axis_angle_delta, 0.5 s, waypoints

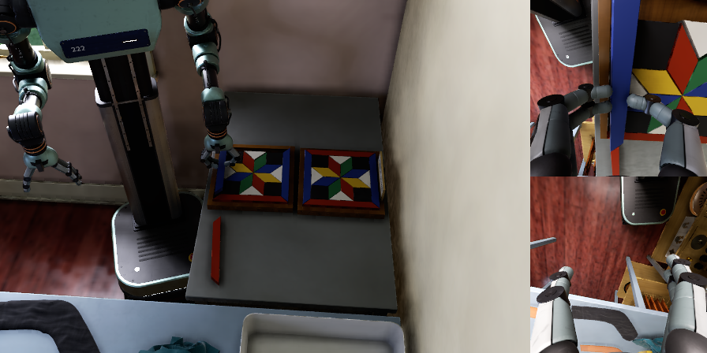R 261 -245 170, 0 0 -100, 0 100 0, 126, tips 0 -75 146, 12 74 147, -12 74 147. L 215 263 58, 0 0 -100, 27 96 0, 18, tips 0 19 130, 12 -16 131, -12 -16 130. Base. Camera 1434 125 1402, -64 15 -75, 24 97 -1

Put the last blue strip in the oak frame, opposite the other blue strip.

right position: 0.0 0.1 0.0; rotation: -0.70 -0.71 0.05 0.1
left position: 0.1 -0.6 -0.1; rotation: -0.03 -0.11 -0.99 1.0; gripper: 0.3; thumb: 0.0 -0.6 -0.3; index: 0.0 0.4 -0.2; middle: 0.0 0.4 -0.1
base: 0.0 0.0 0.0
